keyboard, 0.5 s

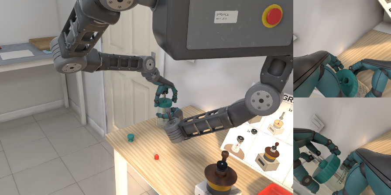R 91 566 1081, -56 24 79, 82 -1 58, 59, tips 15 10 124, 21 83 125, 5 84 125, -13 85 121. L 92 513 1085, 1 100 1, -86 1 -51, 84, tips 15 4 125, 24 -95 126, 6 -95 125, -10 -40 64. Base. Camera 635, 0 41 91, 100 -1 0

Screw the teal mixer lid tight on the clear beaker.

R> x15 L> a2 w2 q46 x1 ring 0 -1 1
